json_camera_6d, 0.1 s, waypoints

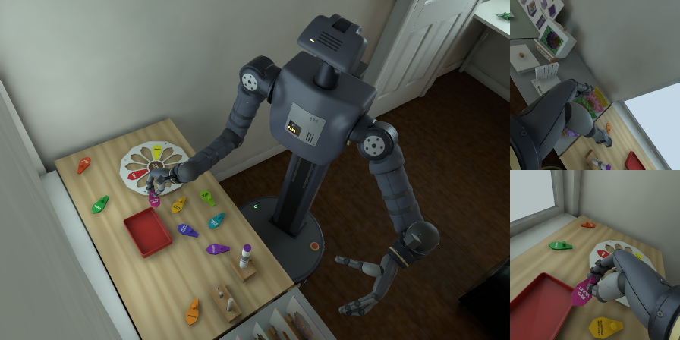R -383 82 1437, -41 73 55, -67 -65 36, 7, tips 15 33 124, 24 55 126, 6 55 125, -10 41 62, -21 40 57. L 212 277 929, -93 12 33, -2 -96 30, 96, tips 15 12 123, 21 -106 124, 4 -106 125, -13 -107 122, -28 -104 102. Base. Camera 1317, 12 -61 -78
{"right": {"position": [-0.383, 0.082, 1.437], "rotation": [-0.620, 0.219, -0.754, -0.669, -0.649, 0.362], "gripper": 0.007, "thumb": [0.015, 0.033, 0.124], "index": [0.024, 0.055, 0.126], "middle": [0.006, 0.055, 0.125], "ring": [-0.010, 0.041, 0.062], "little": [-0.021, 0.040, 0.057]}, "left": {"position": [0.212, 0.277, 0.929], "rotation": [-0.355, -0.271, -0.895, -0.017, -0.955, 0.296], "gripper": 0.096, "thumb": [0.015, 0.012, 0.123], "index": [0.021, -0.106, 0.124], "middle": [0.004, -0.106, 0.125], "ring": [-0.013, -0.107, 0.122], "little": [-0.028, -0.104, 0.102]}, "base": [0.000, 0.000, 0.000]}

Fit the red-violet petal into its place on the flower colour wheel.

{"right": {"position": [-0.393, 0.063, 1.452], "rotation": [-0.716, 0.114, -0.689, -0.541, -0.715, 0.443], "gripper": 0.000, "thumb": [0.015, 0.036, 0.123], "index": [0.024, 0.053, 0.125], "middle": [0.006, 0.054, 0.125], "ring": [-0.010, 0.040, 0.063], "little": [-0.021, 0.040, 0.057]}, "left": {"position": [0.211, 0.278, 0.929], "rotation": [-0.355, -0.271, -0.895, -0.016, -0.955, 0.296], "gripper": 0.096, "thumb": [0.015, 0.012, 0.123], "index": [0.021, -0.106, 0.124], "middle": [0.004, -0.106, 0.125], "ring": [-0.013, -0.107, 0.122], "little": [-0.028, -0.104, 0.102]}, "base": [0.000, 0.000, 0.000]}
